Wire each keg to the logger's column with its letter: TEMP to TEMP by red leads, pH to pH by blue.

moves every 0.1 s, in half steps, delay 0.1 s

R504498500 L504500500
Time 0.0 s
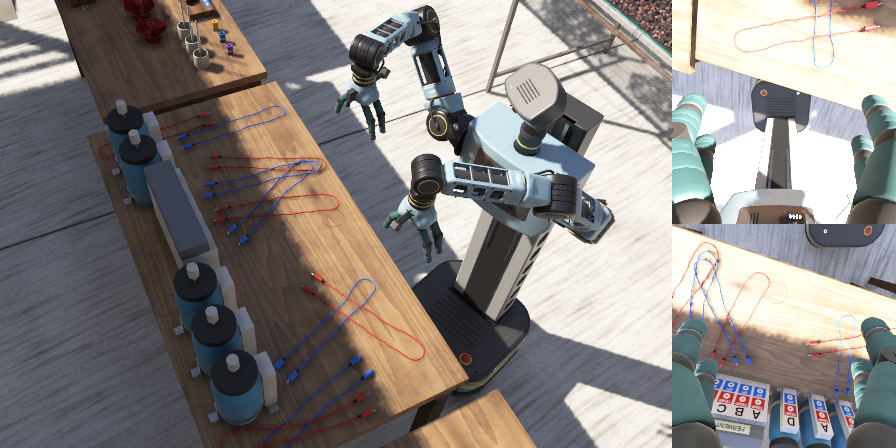C553 R535800567500600500570500429112t519434631i519566631m481566631r481434631e574769628 L565806477500600500430500571112t519566631i519434631m481434631r481566631e640769481

R504494500 L504494500
R504480500e498482499 L504480500e497484501
R502462501e498464499 L504462501e497466501
R502442501e499446497 L504444501e495452502
R504434501e500440496 L504434501e494448504
R504434500e500440496 L504434501e494448504
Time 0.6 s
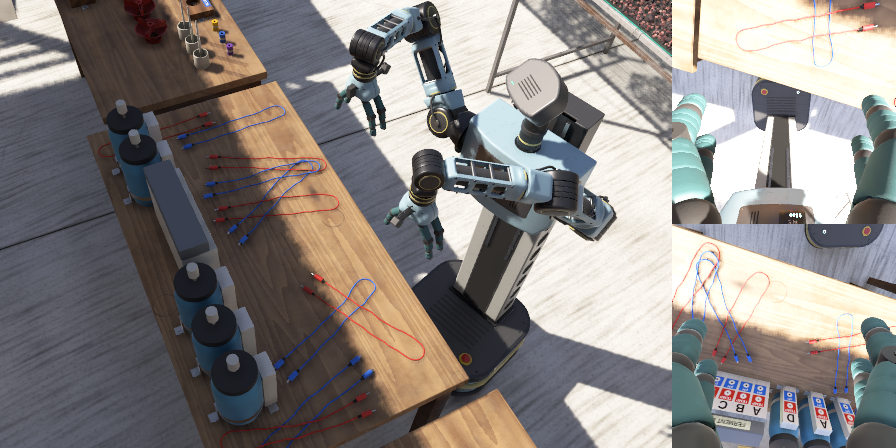C553 R535793567500600500570500429112t519434631i519566631m481566631r481434631e574762628 L565800477500600500430500571112t519566631i519434631m481434631r481566631e640763481

R504440500e499442497 L503440499e496446500
R504446500e497444501 L504448500e499444497
R504458500e497450503 L504460500e501446496
hold
hold
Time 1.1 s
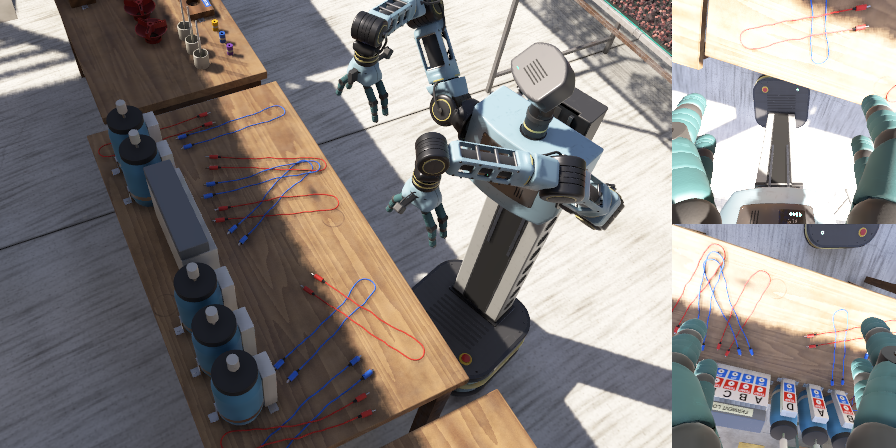C553 R535782567500600500570500429112t519434631i519566631m481566631r481434631e574752628 L565789477500600500430500571112t519566631i519434631m481434631r481566631e640752481

R502496501
hold
hold
R504498500
hold
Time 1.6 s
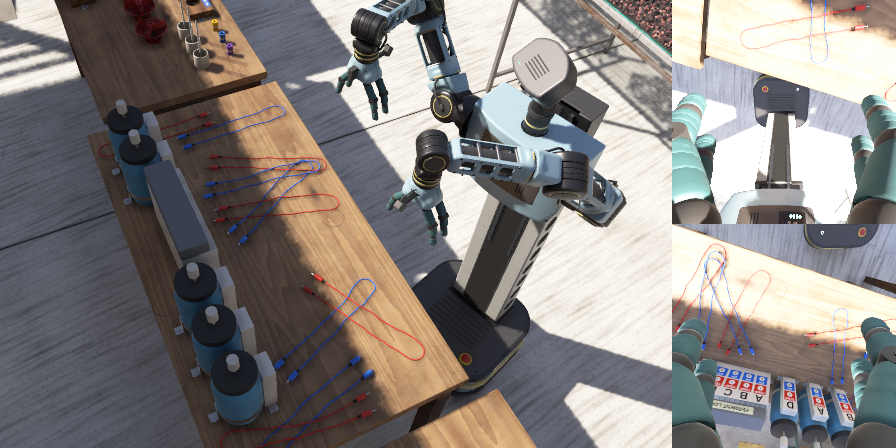C553 R535782567500600500570500429112t519434631i519566631m481566631r481434631e574751628 L565788477500600500430500571112t519566631i519434631m481434631r481566631e640751481

L504500500500498500500
L508508497503494499500
L514522492507484494500e500512477
L520538486512472490500e504520456
L531556482516458485500e507530438
L539570476518446481500e512540423
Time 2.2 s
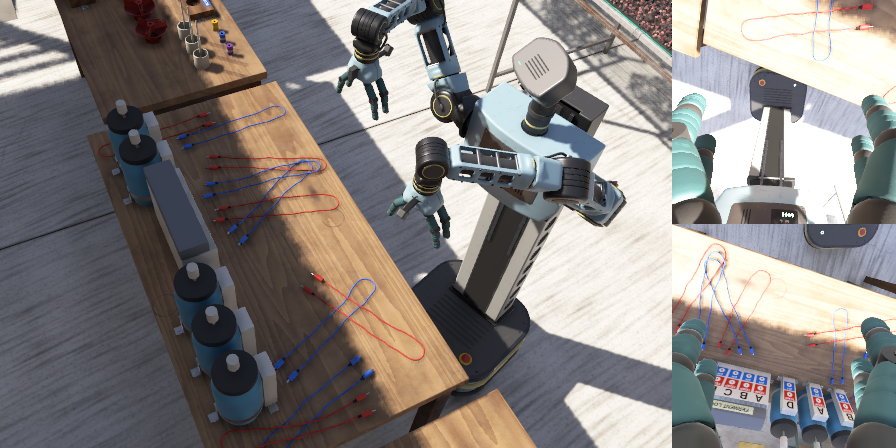C553 R535782567500600500570500429112t519434631i519566631m481566631r481434631e574751628 L568794476505600506421500561112t519566631i519434631m481434631r481566631e641754476

L551582474520436476500e519552411
L559588473519426473500e528566399
L566592472518416470500e536580394
L573592470514408469500e550594391
L581590467508400467500e564606394
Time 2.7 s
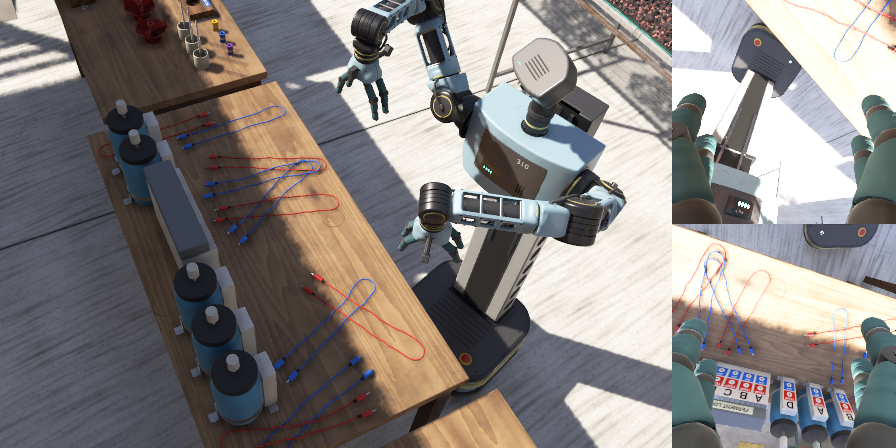C553 R535782567500600500570500429112t519434631i519566631m481566631r481434631e574751628 L579811471515596523402512514112t519566631i519434631m481434631r481566631e647766456

L588588461504392467500e577614401
L594584455498384467500e594622412
L599580448492376469500e605620427
L604574441486370469500e616618444
L608568436482364469500e628608461
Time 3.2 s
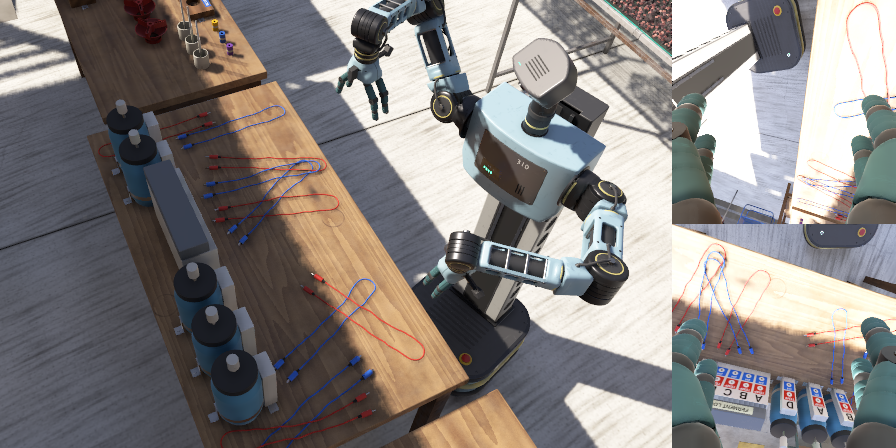C553 R535782567500600500570500429112t519434631i519566631m481566631r481434631e574751628 L597828462511594534426530440112t519566631i519434631m481434631r481566631e666790438

Re500498496 L611562433478362472500e630594479
L613556434476362474500e633576495
L612548438473368477500e624562507
L609538443470374478500e614546516
L603530449470386482500e603530522
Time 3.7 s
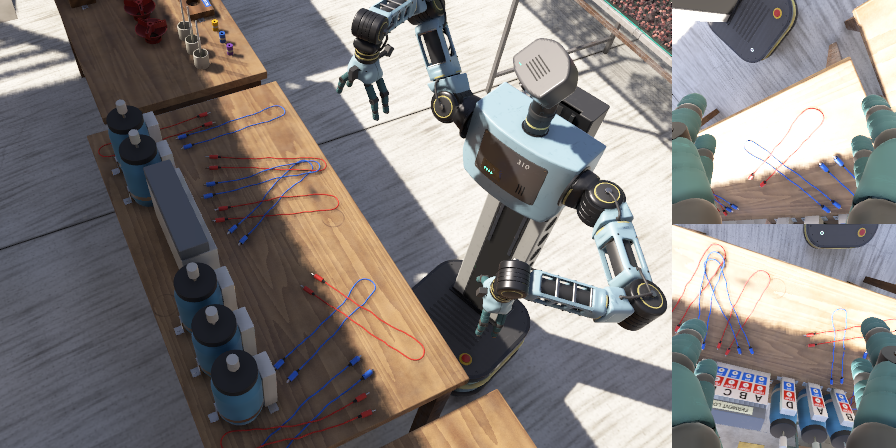C553 R535782567500600500570500429112t519434631i519566631m481566631r481434631e574751628 L618840448499598522510522403112t519566631i519434631m481434631r481566631e693805436

L592522456472398485500e589514524
L580514464472414489500e574508524
L566508472476430491500e559500520
L550504481481448493500e541500516
L533502487489466496500
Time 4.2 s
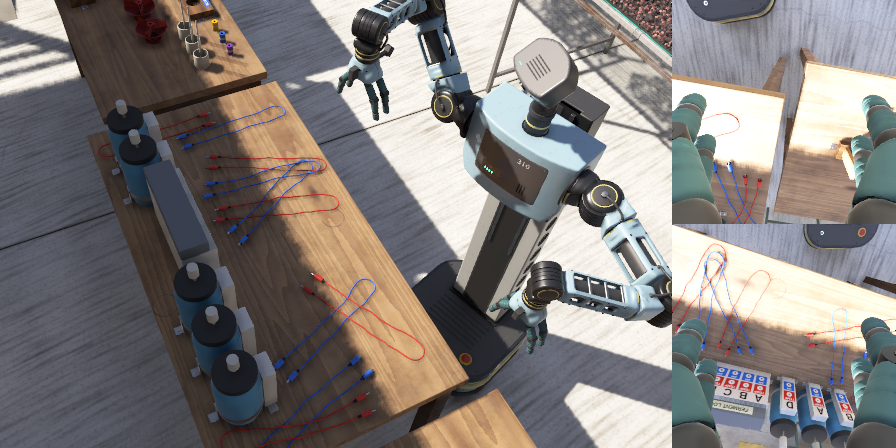C553 R535782567500600500570500429112t519434631i519566631m481566631r481434631e574751628 L634843440499600503565503424112t519566631i519434631m481434631r481566631e708807440

hold
hold
L504500501498498499500
hold
hold
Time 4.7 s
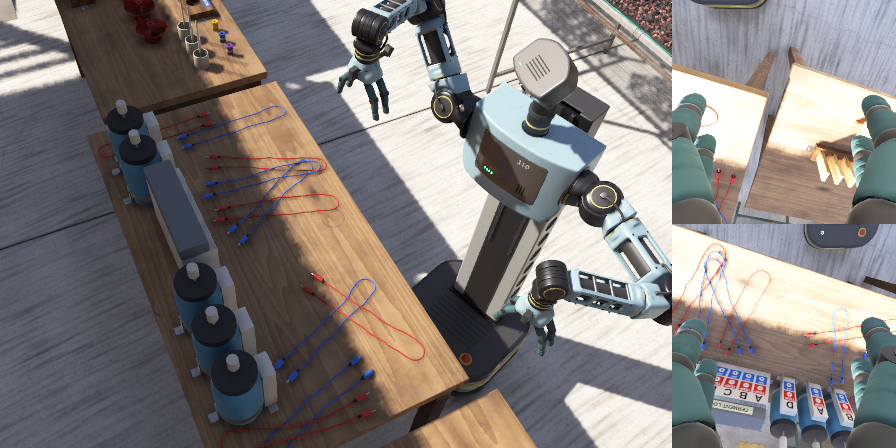C553 R535782567500600500570500429112t519434631i519566631m481566631r481434631e574751628 L636843439500600500571500429112t519566631i519434631m481434631r481566631e710807441

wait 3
L501498503
hold
hold
R500502504
R492510514498506499500
R478530530497512497500e484530526
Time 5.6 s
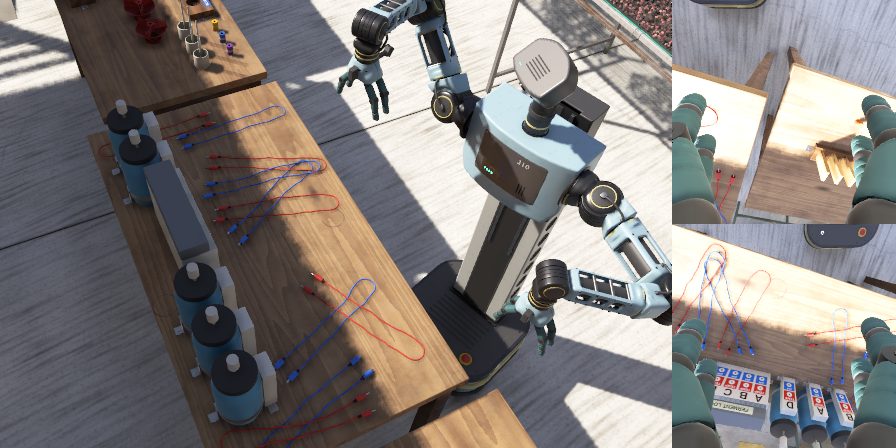C553 R535782567500600500570500429112t519434631i519566631m481566631r481434631e574751628 L636843439500600500570500429112t519566631i519434631m481434631r481566631e710807441

R462558548494520493500e469558542
R451592561494526489500e453588555
R447626555494528487500e441616554 L500498504
R454656532498526484500e426638542
R466678493499518485500e413656520
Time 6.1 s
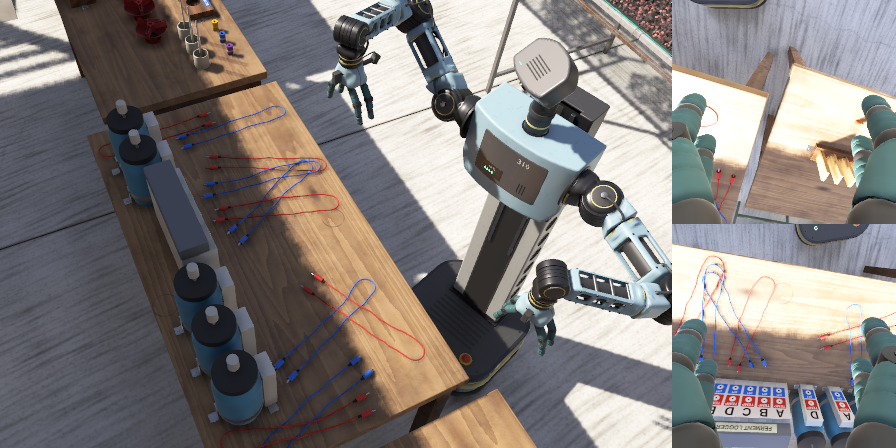C553 R526801577507600495557491418112t519434631i519566631m481566631r481434631e565769638 L636843440500600500570500429112t519566631i519434631m481434631r481566631e710807441

R485682449502506488500e405660491
R508674407506494496500e398654459
R530650377507482503500e401640428
R547620362506476511500e409614407 Le501500498
R556590365504472517500e424584402
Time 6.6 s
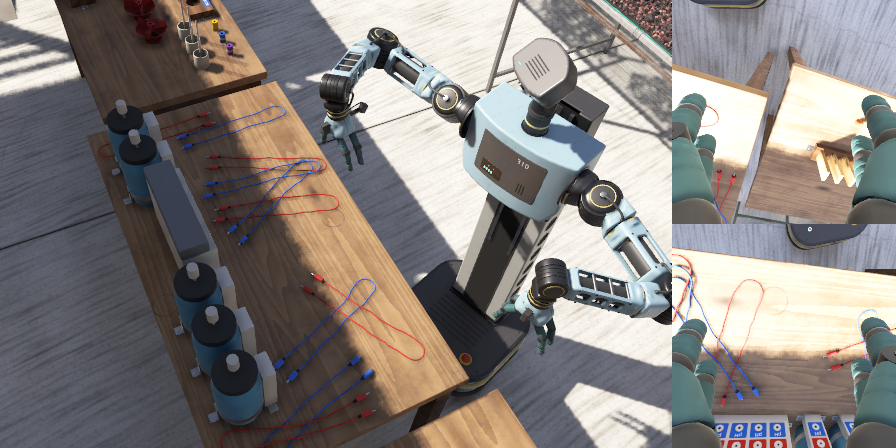C553 R526834561512599498559492420112t519434631i519566631m481566631r481434631e546799631 L636843439500600500570500429112t519566631i519434631m481434631r481566631e710807441

R555560380500474522500e441560402
R548538407501478520500e456536419
R534520438499484515500
R521510467
hold
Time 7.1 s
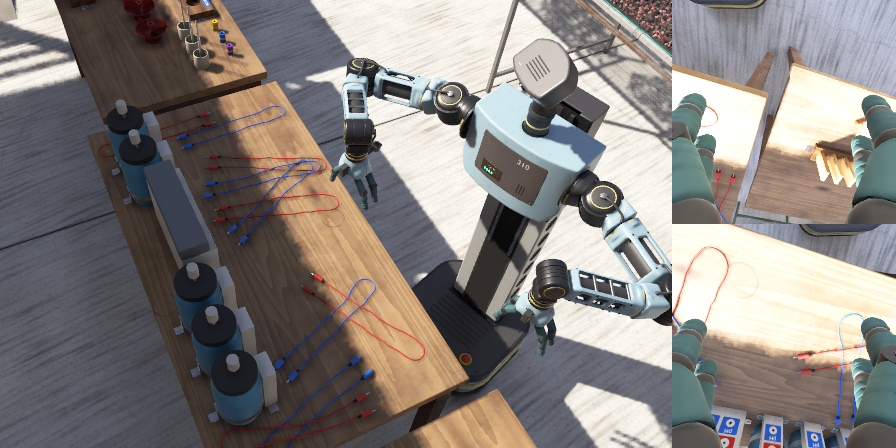C553 R534843542501600501570500429112t519434631i519566631m481566631r481434631e537807616 L636843439500600500570500429112t519566631i519434631m481434631r481566631e710807441

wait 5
R501498503
hold
R503498503
hold
hold
